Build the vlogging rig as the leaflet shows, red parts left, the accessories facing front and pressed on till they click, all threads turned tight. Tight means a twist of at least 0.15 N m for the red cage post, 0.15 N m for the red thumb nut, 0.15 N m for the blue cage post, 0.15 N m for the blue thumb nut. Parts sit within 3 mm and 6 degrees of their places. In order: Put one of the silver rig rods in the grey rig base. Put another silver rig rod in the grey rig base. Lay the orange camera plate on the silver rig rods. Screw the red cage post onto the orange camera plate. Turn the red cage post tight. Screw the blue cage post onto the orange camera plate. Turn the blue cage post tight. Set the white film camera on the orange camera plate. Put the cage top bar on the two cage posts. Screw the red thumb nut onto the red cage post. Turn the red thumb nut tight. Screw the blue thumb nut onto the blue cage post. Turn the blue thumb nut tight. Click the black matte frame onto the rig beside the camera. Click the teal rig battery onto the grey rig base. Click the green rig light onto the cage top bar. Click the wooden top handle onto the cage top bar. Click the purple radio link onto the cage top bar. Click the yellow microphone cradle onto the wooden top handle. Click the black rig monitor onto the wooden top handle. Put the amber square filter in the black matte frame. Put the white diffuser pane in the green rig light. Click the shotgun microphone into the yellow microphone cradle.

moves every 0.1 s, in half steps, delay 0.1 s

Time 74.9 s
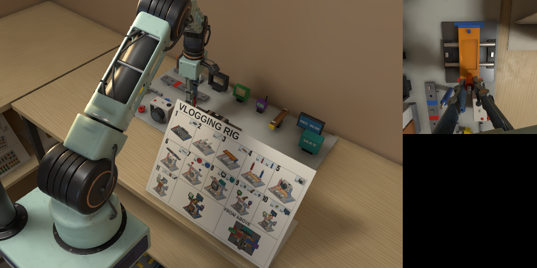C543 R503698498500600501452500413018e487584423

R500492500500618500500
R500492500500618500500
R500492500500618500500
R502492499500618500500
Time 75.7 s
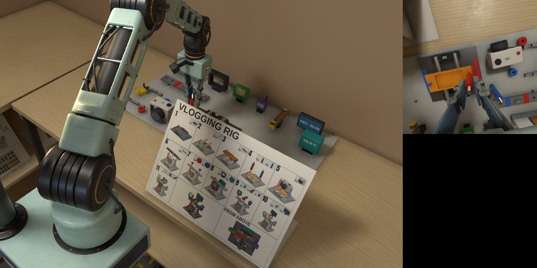C543 R504698499501600500423500564018e474584428

R500492496500618500500
R497492495500616500500
R497492495500616500500
R497492495500618500500
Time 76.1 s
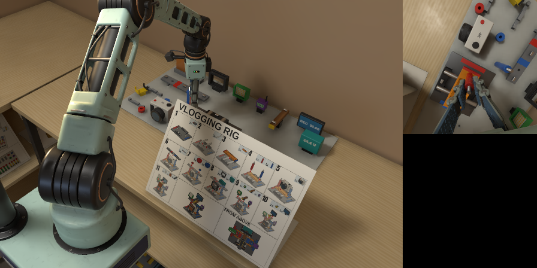C543 R504698498500600500500500600018e467585431

R497492495500620500500
R495490496500618500500
R495490496500618500500
R494490497500620500500
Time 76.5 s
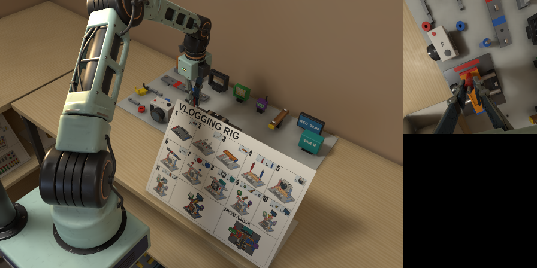C543 R504698497500600499577501564018e461587433

R494490497502620499500
R495492499500618500500
R495492499500616500500
R495494499500588500500
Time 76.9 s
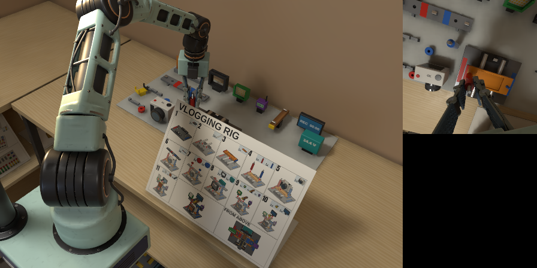C543 R503698497499600499598500482019e455590435

R497494499500552500500
R497496499501528502500
R498496501501522502500
R498496501500522500500e488508503
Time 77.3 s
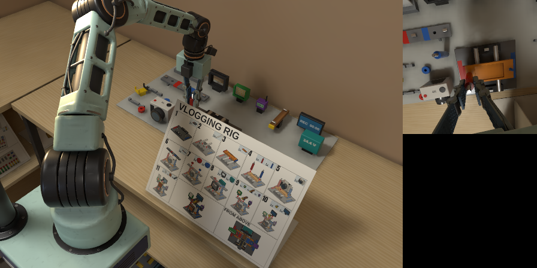C543 R503698497499600500585501448019e452592436

R497496499500522500500e478514506
R499498498500522500500e468526512
R499498498500524500500e455544517
R501498497499524498500e446564522
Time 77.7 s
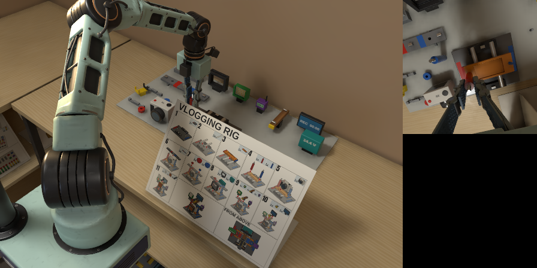C543 R502698497498600500576501435019e448595438

R504500495499526498500e441592525
R503498498499524498500e439632526
R501496502e456614516
R499496503e482554506
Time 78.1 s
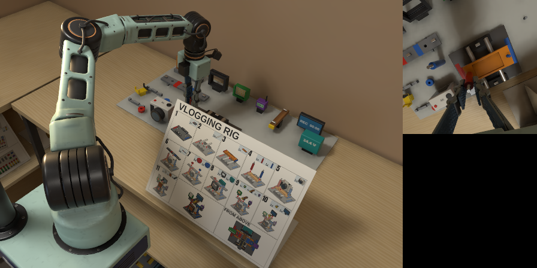C543 R502698497498600500565502424019e436615443

R501496502501502497500
hold
R501496502501500497515
R501496502500500500500
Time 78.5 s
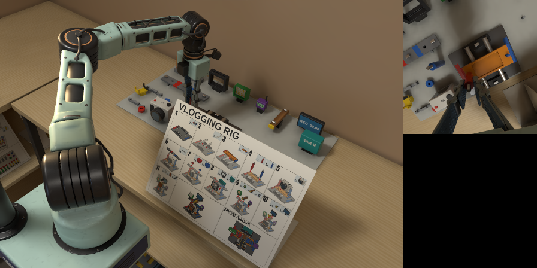C543 R502698497499600500564501423019e434622444

hold
hold
hold
R502500499499482498500
